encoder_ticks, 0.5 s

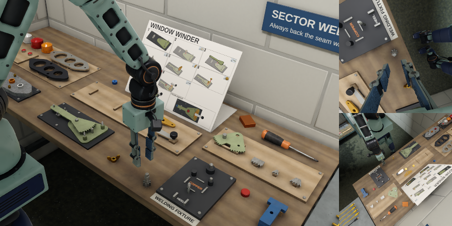R joints 47 24 21 127 -15 32 -96, 359 -177 99, 0 1 -100, -99 16 0, 33. Torso joints 428. Base. Camera -213 -705 798, 65 50 -58, 63 -77 4
2586,2316,2289,3497,1874,2408,961,33,428,0,0,2048

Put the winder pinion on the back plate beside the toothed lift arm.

2605,2346,2269,3480,1858,2391,943,33,428,0,0,2048
